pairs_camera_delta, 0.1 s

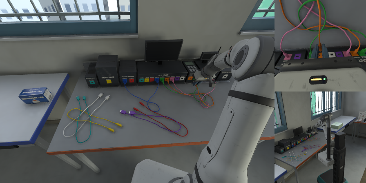R 398 -54 798, -4 41 91, -99 7 -8, 11. Base. Head 17 46. Camera 603, 0 -70 -72

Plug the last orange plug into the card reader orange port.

position x=+4 y=-7 z=+24 rotation rx=+0.0 ry=+1.7 rz=+1.8 grip=-11 | base forward=+0 left=+0 turn_left=+0.0
